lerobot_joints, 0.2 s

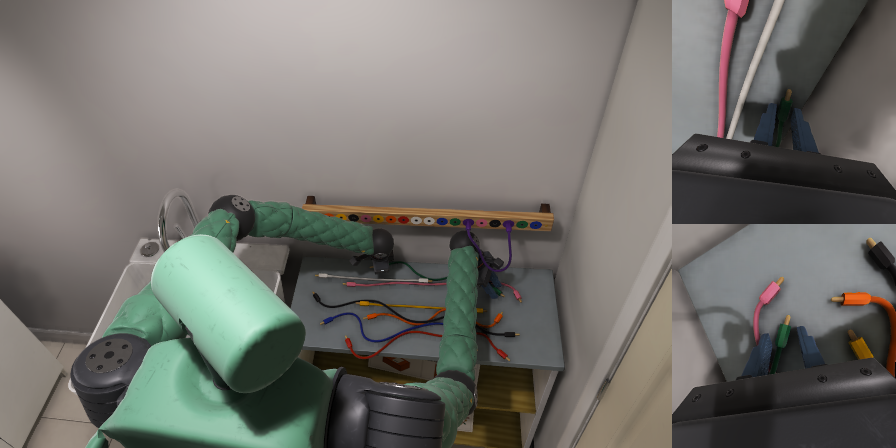R joints 29 9 -6 63 -21 -98 101, 850 -428 16, -11 -52 -85, -98 21 0, 37. L joints 77 5 -125 63 -111 51 6, 896 -46 19, 32 11 -94, 89 30 34, 22. Torso joints 923. Camera -262 -316 1534, 64 22 -73, 21 -97 -11
{"right_j1.pos": 29.2, "right_j2.pos": 9.1, "right_j3.pos": -6.3, "right_j4.pos": 63.1, "right_j5.pos": -20.7, "right_j6.pos": -98.3, "right_j7.pos": 101.1, "right_grip.pos": 33, "left_j1.pos": 77.1, "left_j2.pos": 4.9, "left_j3.pos": -125.4, "left_j4.pos": 62.9, "left_j5.pos": -111.3, "left_j6.pos": 50.6, "left_j7.pos": 5.6, "left_grip.pos": 20, "t1.pos": 922.6}

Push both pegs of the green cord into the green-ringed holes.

{"right_j1.pos": 29.2, "right_j2.pos": 9.0, "right_j3.pos": -6.5, "right_j4.pos": 63.0, "right_j5.pos": -21.0, "right_j6.pos": -98.1, "right_j7.pos": 101.4, "right_grip.pos": 34, "left_j1.pos": 76.9, "left_j2.pos": 4.6, "left_j3.pos": -125.6, "left_j4.pos": 62.5, "left_j5.pos": -111.6, "left_j6.pos": 50.6, "left_j7.pos": 5.8, "left_grip.pos": 20, "t1.pos": 922.4}
